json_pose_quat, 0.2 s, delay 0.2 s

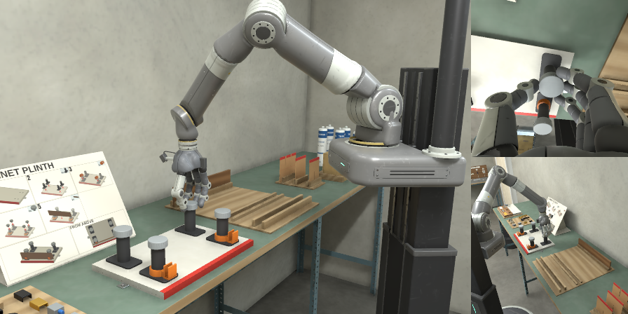R 583 -152 111, -1 -3 -100, -51 -86 3, 43, tips 0 -30 176, 30 21 175, 0 36 179, -30 21 176. Base. Camera 512 1193 535, -5 -98 -20, -100 5 1
{"arm": {"position": [0.583, -0.152, 0.111], "rotation": [0.015, 0.964, -0.266, -0.003], "gripper": 0.043, "thumb": [0.000, -0.030, 0.176], "index": [0.030, 0.021, 0.175], "middle": [0.000, 0.036, 0.179], "ring": [-0.030, 0.021, 0.176]}, "base": [0.000, 0.000, 0.000]}

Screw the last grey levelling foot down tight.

{"arm": {"position": [0.584, -0.155, 0.111], "rotation": [0.012, 0.740, -0.673, -0.009], "gripper": 0.028, "thumb": [0.000, -0.018, 0.172], "index": [0.030, 0.021, 0.177], "middle": [0.000, 0.019, 0.175], "ring": [-0.030, 0.022, 0.176]}}
